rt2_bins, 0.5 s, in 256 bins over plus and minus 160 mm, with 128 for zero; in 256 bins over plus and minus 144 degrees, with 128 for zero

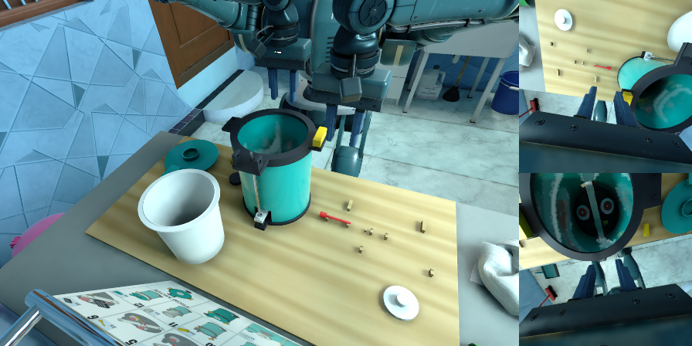R 332 -6 266, 1 0 -100, 0 -100 0, 36. L 458 157 274, 1 1 -100, -7 -100 -1, 32. Base. Camera 874 213 583, -62 -36 -70, -42 90 -9

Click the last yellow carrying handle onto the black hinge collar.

0 116 56 52 128 128 128 172 109 94 127 128 128 131 181 128 128 128
